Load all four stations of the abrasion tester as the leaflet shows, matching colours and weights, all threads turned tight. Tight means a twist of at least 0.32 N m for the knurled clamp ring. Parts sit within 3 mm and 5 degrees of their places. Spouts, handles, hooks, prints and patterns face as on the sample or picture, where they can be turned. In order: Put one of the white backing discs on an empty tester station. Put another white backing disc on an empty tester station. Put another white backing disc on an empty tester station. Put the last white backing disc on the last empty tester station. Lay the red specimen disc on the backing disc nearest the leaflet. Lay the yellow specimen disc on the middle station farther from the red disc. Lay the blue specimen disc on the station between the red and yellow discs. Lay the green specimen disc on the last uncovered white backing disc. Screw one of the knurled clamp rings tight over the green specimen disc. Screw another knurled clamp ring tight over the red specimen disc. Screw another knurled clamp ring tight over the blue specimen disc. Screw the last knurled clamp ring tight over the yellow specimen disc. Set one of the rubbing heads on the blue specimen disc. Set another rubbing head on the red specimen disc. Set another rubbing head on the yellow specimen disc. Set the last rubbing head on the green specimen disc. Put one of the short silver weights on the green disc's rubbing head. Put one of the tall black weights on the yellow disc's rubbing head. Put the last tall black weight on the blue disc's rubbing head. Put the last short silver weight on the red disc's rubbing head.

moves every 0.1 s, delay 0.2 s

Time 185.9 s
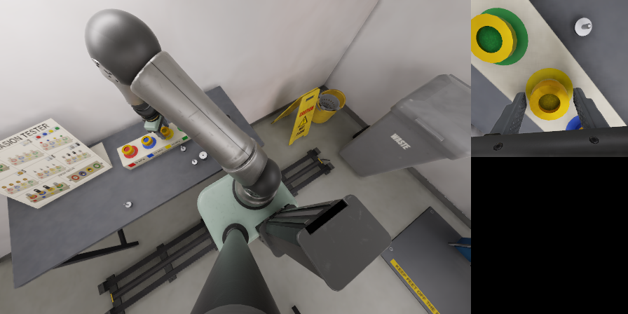C568 R412666353500600500502500400060e456538314

R500500500500446500500
R500500499500447500500
R501500500500447500500
R500500500500446500500
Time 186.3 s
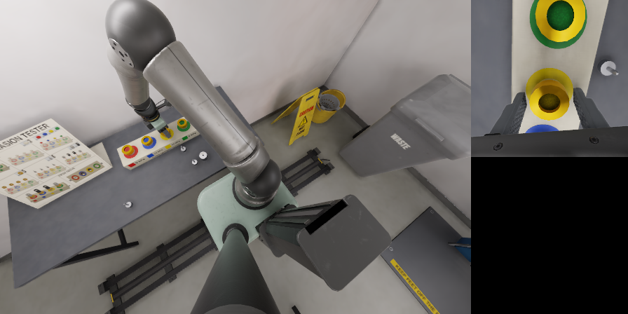C568 R412666353500600500575500434060e461538322

R500500500500446500500e513504520
R500500500500446500500
R500500501500447500500
R500500500500447499500
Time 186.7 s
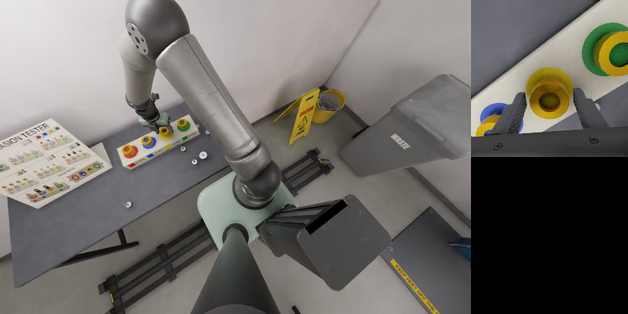C568 R412666353500600501598500521060e468539331

R500501500500446499500
R500501500500446500500
R500500500500446500500e514509519
R500500499500446500500
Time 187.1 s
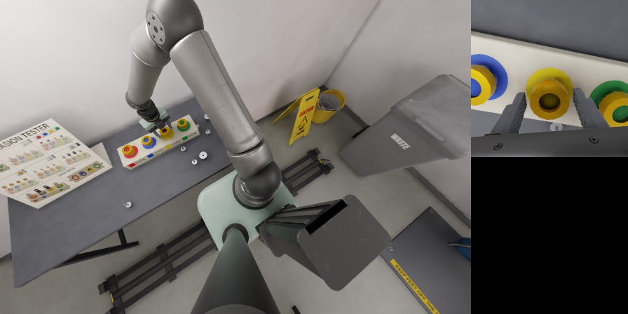C568 R412666353500600500551500586060e473542338

R500500500500447500500
R500500500500447500500
R500500500500446500500
R501500500500446500500
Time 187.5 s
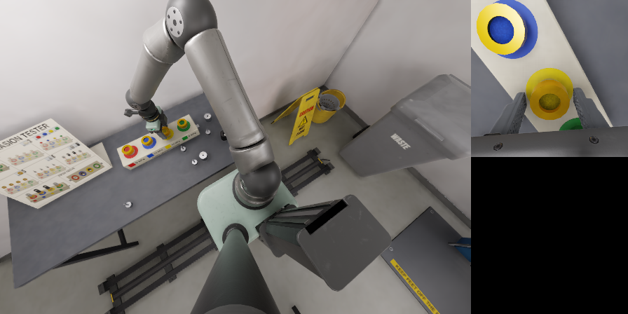C568 R412665353500600500471500596060e478546346

R500500500500446500500e512514518
R500501500500446500500
R500501500500447500500
R500500500500447500500
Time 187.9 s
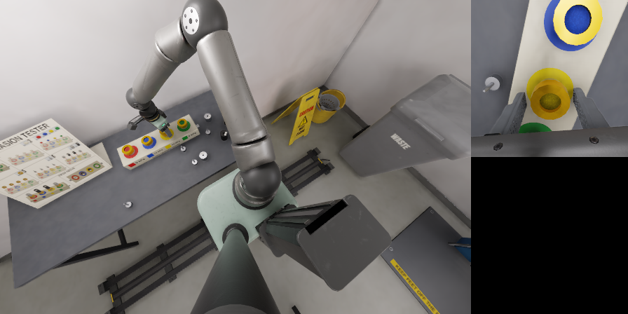C568 R412666353500600500410500543060e484552353

R500500500500446500500e510515513
R500500500500448500500
R500500500500456500500
R500500500500467500500
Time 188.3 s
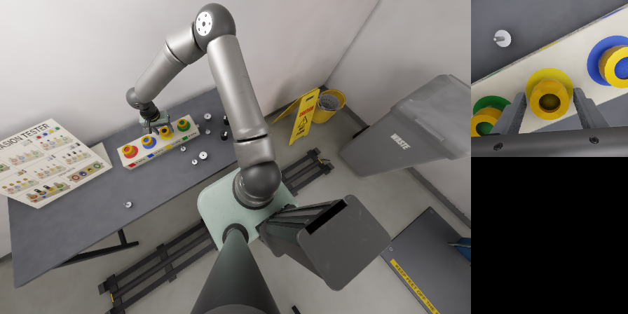C568 R412666353500600500407500463060e488558359

R500500500500483500500
R500500500500495500500e502504503
hold
R500501500500500500475
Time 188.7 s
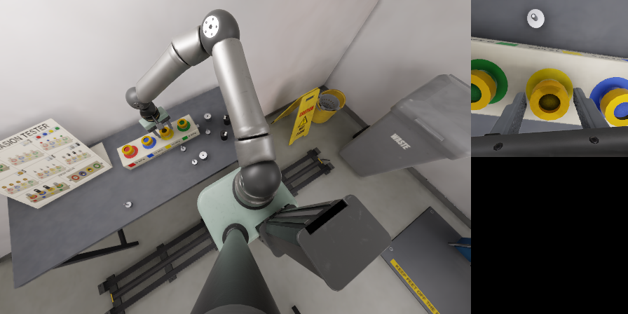C568 R412665353500600500429500429060e489561361

hold
R500500500
hold
hold
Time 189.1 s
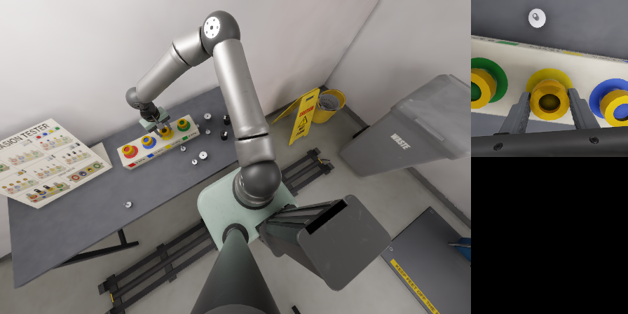C568 R412666353500600500429500429047e489561361

hold
R500500500500513500500
R500500500500528500500
R500500500500540500500
R500500500500549500500e493487490
R500500500500553500500
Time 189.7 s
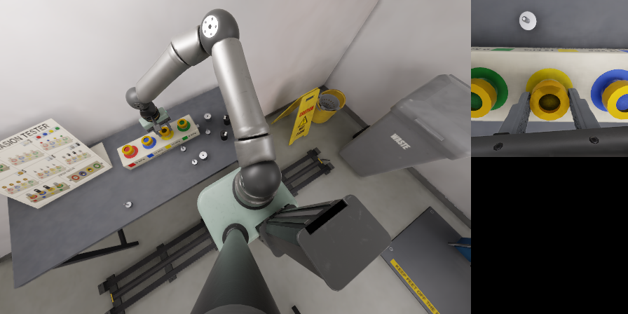C568 R412666353500600500412500452047e487558358

R500500500500554500500
R500500500500554500500
R500500500500554500500e491487486
R501500500500554500500
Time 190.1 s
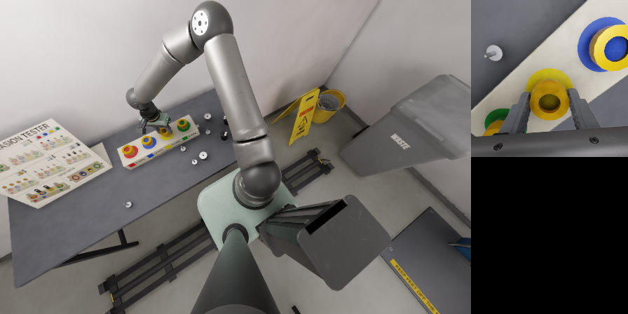C568 R411666353500600500405500530047e483551352

R501500500500554500500
R501500500500554500500
R501500500500554500500
R501500500500554499500e489491485
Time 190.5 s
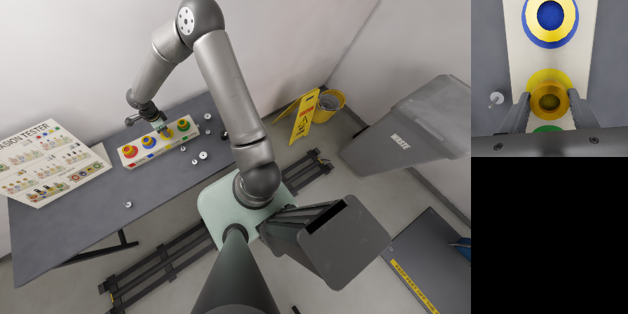C568 R411666353499600500458500591047e478546346

R501500500500554499500
R501500500500554500500
R501499499500554500500
R501499499500554500500
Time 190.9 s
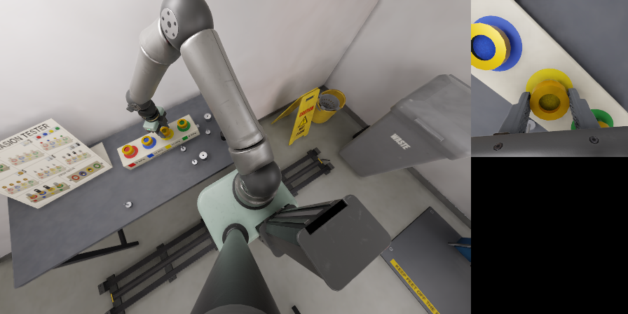C568 R411666353500600500539500592047e473542338

R501499499500554500500
R501499499500554500500e490496486
R501499499500554500500
R500499499499554500500
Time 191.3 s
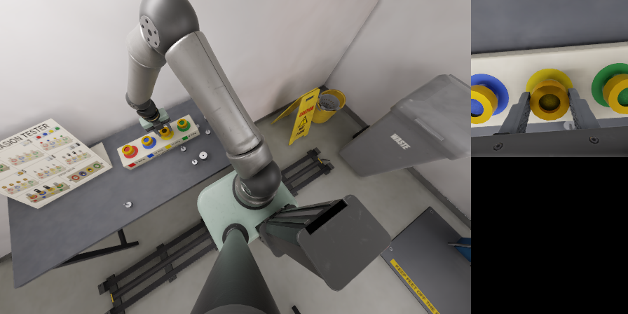C568 R412666353500600501594500534047e468539331

R500499499500554500500
R500499499500553500500
R500499499500553500500
R500499499500554500500
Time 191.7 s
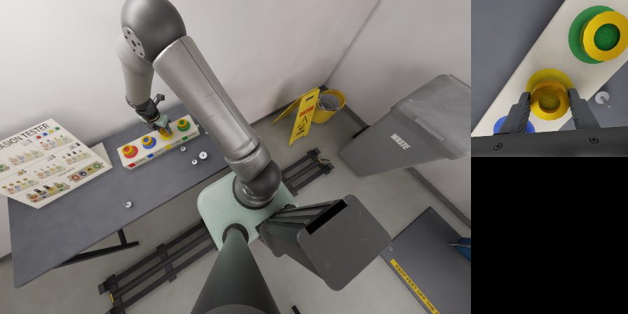C568 R412666353500600500588500453047e462538324

R500499499500554500500
R500499499500554500500e491500485
R500499499500552500500
R500499500500543500500
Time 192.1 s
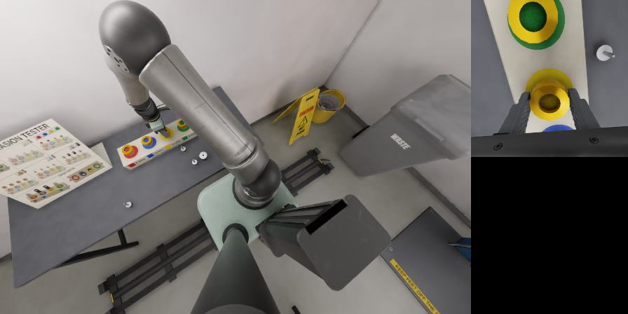C568 R412666353500600500525500403047e457538316

R500499500500532500513
R500499500500518500500
hold
hold
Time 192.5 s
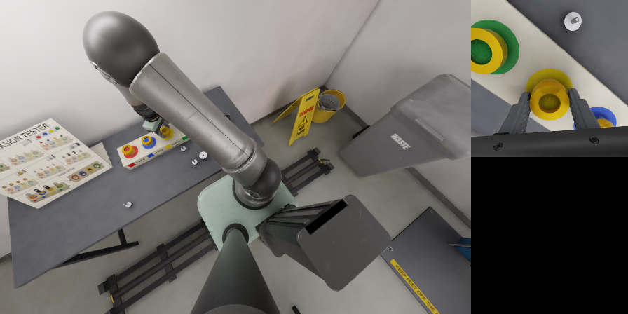C568 R412666353500600500470500404055e454538312

hold
hold
R500500500500487500500
R500500500500473500500
R500500500500461500500
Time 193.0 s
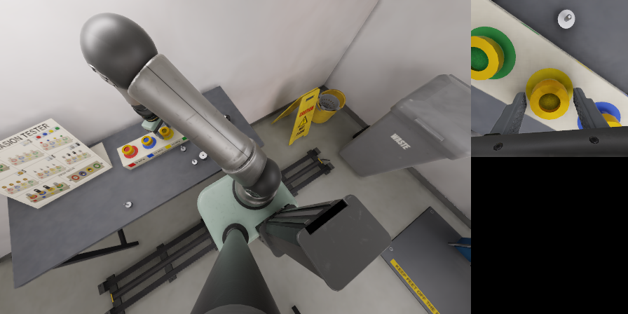C568 R412666353500600500468500405060e455538313

R500500500500451500500
R500500500500447500500
R500500500500446500500e513499519
R500500500500446500500
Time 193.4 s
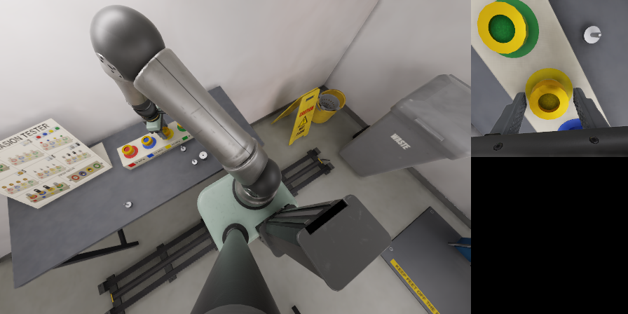C568 R412666353500600500532500405060e458538318

R500500501500446500500
R500500500500446500500
R500500500500447500500
R500500500500447500500
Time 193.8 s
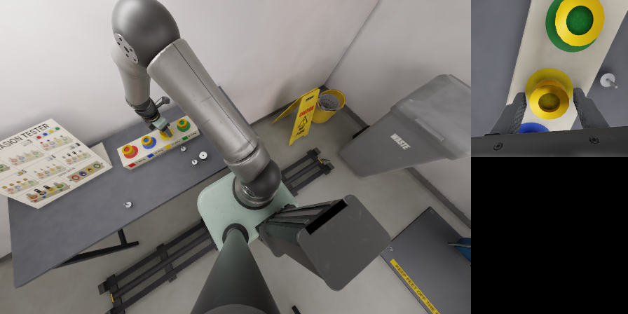C568 R412666353500600500587500451060e463538324

R500500500500446500500e514505519
R500500500500446500500
R501500500500447500500
R500500499500447500500
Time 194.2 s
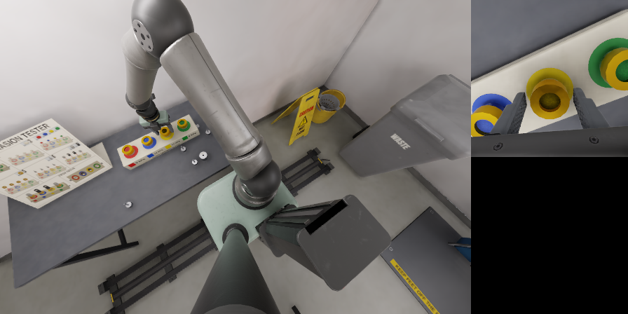C568 R412666353500600501591500541060e470540333

R500500500500446499500
R500500500500446499500
R500500500500446500500e513510520
R500500500500446500500
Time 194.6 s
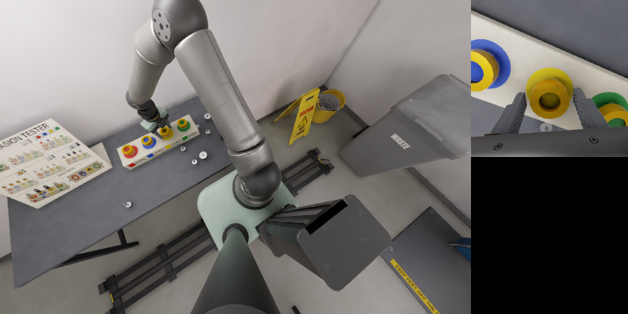C568 R412665353500600500542500591060e473542339

R500501500500447500500
R500501500500447500500
R501500500500446500500
R500500500500446500500e512514517
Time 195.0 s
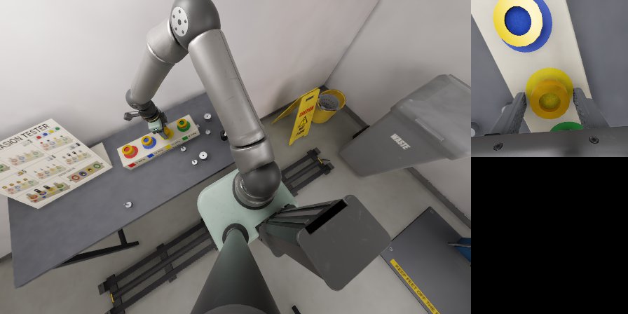C568 R412666353500600500452500588060e480548348

R500500500500446500500
R500500500500446500500
R500500500500446500500
R500501500500446500500e510517514
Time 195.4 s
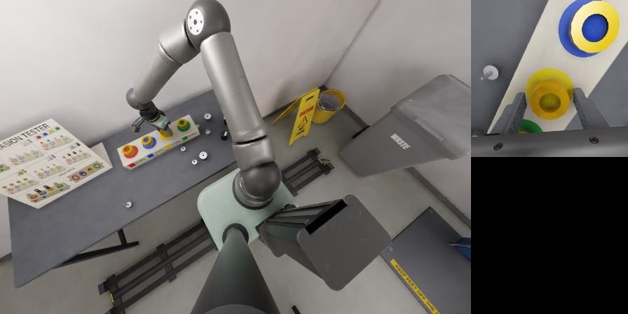C568 R412666353500600500406500534060e484552353

R500501500500448500500
R500500500500457500500
R500499500500468500500
R500500500500482500500
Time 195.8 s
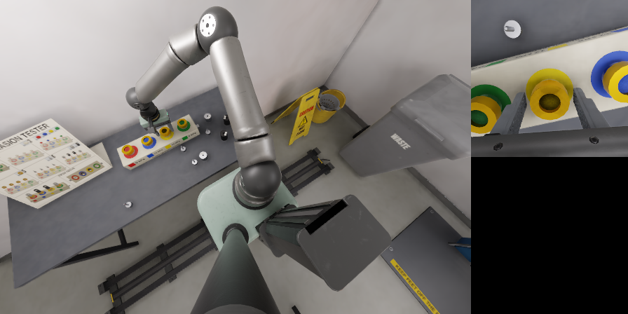C568 R412666353500600500411500454060e488559359

hold
hold
R500500500500501500475
hold
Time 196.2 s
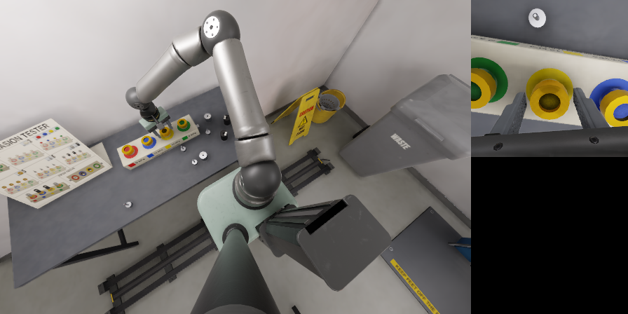C568 R412666353500600500429500429060e489561361

hold
hold
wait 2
R500500500500513500500
R500500500500527500500e497495496
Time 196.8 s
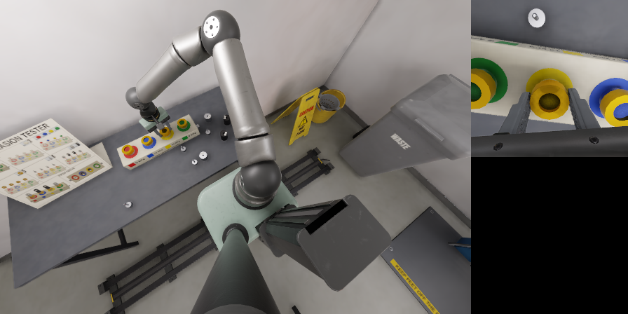C568 R412666353500600500429500430047e489560361

R500500500500539500500
R500500500500549500500
R500500500500553500500
R500500500500554500500e491487488
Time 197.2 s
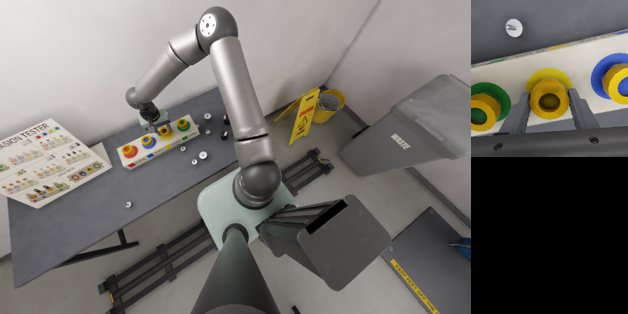C568 R412666353500600500402500479047e487556357

R500500500500554500500
R500500500500554500500
R500500500500554500500
R501500500500554500500e489488485
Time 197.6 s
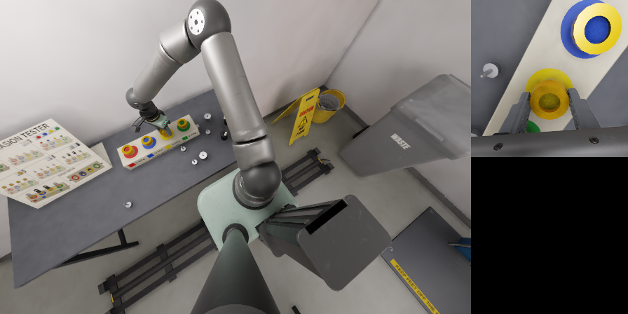C568 R411666353500600500418500558047e482550351

R501500500500554499500
R501500500500554499500
R501500500500554499500
R501500500500554499500
